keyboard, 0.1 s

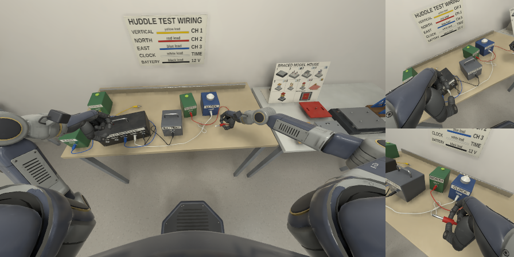R 165 577 433, -41 91 -10, -25 0 97, 2, tips 18 34 106, 20 57 108, 6 45 62, -10 43 55, -22 42 50. L -304 392 262, 34 94 1, 2 0 -100, 9, tips 18 -30 106, 18 -64 108, 6 -43 74, -10 -40 66, -22 -39 60. Base. Camera 700, 0 81 58, 100 0 0

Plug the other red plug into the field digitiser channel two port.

R> x2 B -7 30 -0.9
